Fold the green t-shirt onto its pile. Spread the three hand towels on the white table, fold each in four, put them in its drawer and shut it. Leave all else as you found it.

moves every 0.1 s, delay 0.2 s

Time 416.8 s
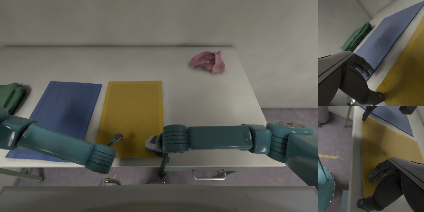C557 R501648285524595482425530558055t515512625i521582626m504582625e580590280 L429649288484598507592517464053t515487625i521420626m504419625e399573282 E500557

R509499493499498498500 L493500493500504500500i500502500m500503500e490503488
R512496501500501499500 L498498499500507500500t500496500i500503500m500502500e492501491
R516492508501505501500 L502495503499510499500t500498500m500502500e491498492
R520486516501507502500 L504491507499512498500t500496499i500503499m500502499e490495493
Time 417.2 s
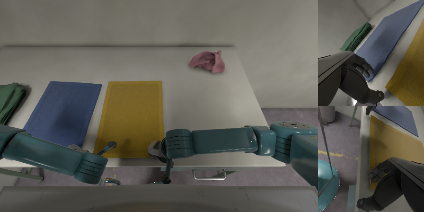C557 R504648281527594481423533555055t515512625i521582626m504582625e583590280 L425649284484599507590517460048t515484625i521422626m504421625e393574277 E500557

R524482523502507502500 L505488510499512498500t501488498i500508499m500505499e489492494
R527478528502507502500 L507485513499512498500t500496500i500504500m500505500e491489499
R528476531502507502500 L508484514499512498500t500496500i500503500m500502500
R528477530502507502500 L508484513499513498500t500487497i500509498m500505499
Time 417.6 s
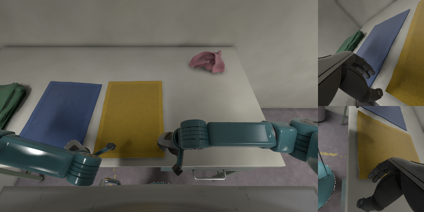C557 R513642288523595481428530563055t515512625i521582626m504582625e591586279 L427645287488599507582514444034t516476624i521428625m504426625e389572274 E500557

R526478529502507502500 L506485512498513498500t499498500i500504500m500504500
R521482523502507502500 L505488510498512498500t499500501i500502501
R515486517501507502500 L504491508499511498500m500503501
R508493509 L503495504499507499500t500497500i500502500m500501500
